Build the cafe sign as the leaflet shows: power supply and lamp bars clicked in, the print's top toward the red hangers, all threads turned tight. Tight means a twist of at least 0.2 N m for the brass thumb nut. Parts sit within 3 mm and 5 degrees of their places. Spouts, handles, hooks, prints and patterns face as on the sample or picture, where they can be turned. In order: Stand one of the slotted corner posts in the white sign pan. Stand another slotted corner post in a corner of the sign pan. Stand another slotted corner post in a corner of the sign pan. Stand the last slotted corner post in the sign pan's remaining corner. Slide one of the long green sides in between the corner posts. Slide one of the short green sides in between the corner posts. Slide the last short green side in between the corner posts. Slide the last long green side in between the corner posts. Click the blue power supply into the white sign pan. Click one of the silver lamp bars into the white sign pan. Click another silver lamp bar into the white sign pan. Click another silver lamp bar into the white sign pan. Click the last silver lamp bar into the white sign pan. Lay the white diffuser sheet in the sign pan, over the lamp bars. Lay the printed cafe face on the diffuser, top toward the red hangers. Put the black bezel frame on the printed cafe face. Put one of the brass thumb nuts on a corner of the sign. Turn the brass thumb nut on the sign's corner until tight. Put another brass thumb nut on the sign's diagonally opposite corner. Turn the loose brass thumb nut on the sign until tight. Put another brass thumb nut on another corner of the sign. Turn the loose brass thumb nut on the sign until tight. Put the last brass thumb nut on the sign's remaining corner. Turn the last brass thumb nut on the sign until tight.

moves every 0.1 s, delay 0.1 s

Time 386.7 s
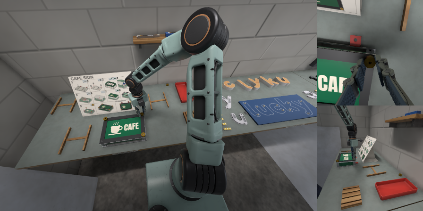C551 R468650356501600500590499545024e526524324 E492550

R498501501500558500500
R499501501500557500500
R499501501500556500500
R499501500500557500500e485495490
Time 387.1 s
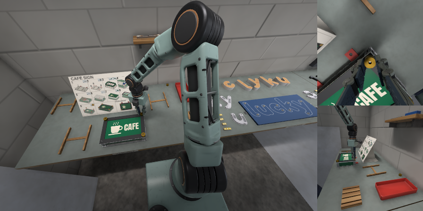C551 R468650356500600499593499463024e519520320 E492550

R500501500500557500500
R500501500500556499500
R500501500500555499500
R500501500499552499510e487497493
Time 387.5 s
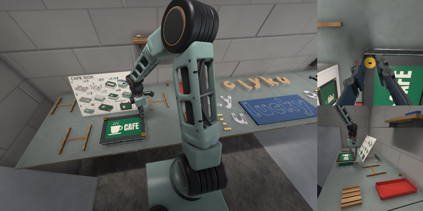C551 R467650356499600499534500406024e513518315 E492550

R500501500499534500509
R500501500500514500500
hold
hold
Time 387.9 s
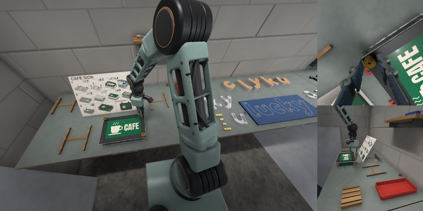C551 R467650356498600499483499402033e510517313 E492550

hold
hold
hold
R500500500500479500500
R500500500500457500500
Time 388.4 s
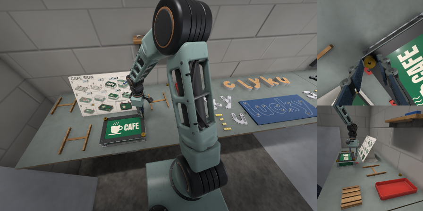C551 R467650356499600499486499401033e509517312 E492550

R500500500500448500500
R500500500500448500500e515505510
R500500500500449500500
R500500500500448501500
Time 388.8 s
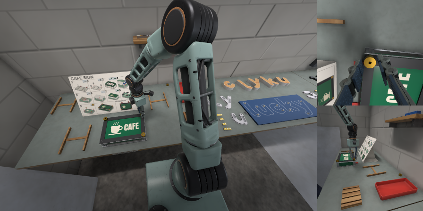C551 R468650356500600499558499419033e514518316 E492550

R500500500500448501500
R500500500500448500500e516506510
R500500500501448500500
R500500500501449500500
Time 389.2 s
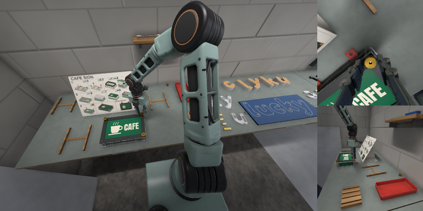C551 R467650356500600500599500484033e520521320 E492550

R500500499500449500500e516509511
R499500500500448500500
R500500501500448500500
R500500500500448500500
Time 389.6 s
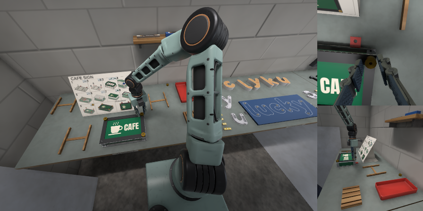C551 R467650356501600501582499557033e527524324 E492550

R500500500500448500500e518512511
R500500500500448501500
R500500500500448501500
R500500500501448500500e515514510
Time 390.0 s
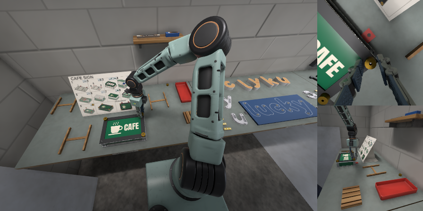C551 R468650356500600501518499598033e534529329 E492550

R499500500501448500500
R500500500500449500500
R500500500500449500500e514517510
R500500500501447500500
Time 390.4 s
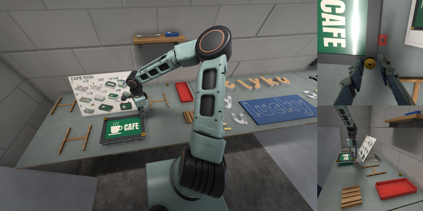C551 R467650356499600501444499583033e540535333 E492550

R500500500501447500500
R500500500500448500500e513518509
R500501500500448500500
R500501500500448500500
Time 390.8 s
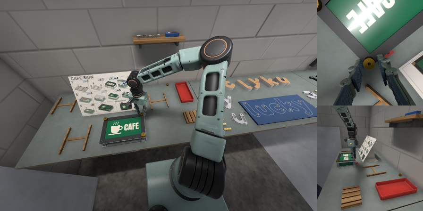C551 R468650356499600500402499519033e546543337 E492550

R499500499501448501500e510518507
R499500500501451501500
R501500500500470500500
R500500500
